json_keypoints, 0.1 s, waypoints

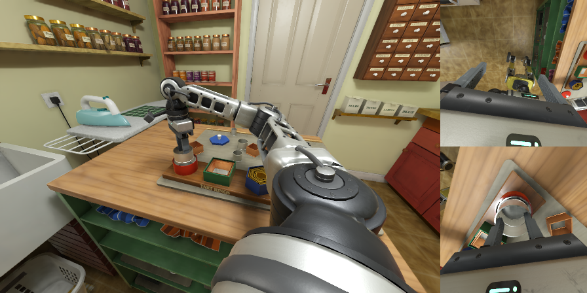R 428 -398 113, -3 1 -100, 90 -44 -4, 43. L 366 169 456, 0 0 -100, 0 -100 0, 110. Base. Head -59 30. Camera 86 -78 385, 44 -75 -49, -86 -51 0
{"right": {"points": [432.6, -399.5, 232.6, 400.1, -383.9, 113.8, 456.9, -411.9, 111.5]}, "left": {"points": [365.8, 169.7, 576.0, 366.2, 104.5, 456.1, 366.0, 234.5, 455.9]}, "base": [0.0, 0.0, 0.000], "head": [-1.034, 0.517]}

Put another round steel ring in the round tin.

{"right": {"points": [430.8, -401.2, 209.1, 397.9, -385.3, 90.3, 455.6, -414.2, 88.0]}, "left": {"points": [365.7, 170.6, 576.2, 366.1, 105.4, 456.3, 365.9, 235.4, 456.1]}, "base": [0.0, 0.0, 0.001], "head": [-1.017, 0.513]}
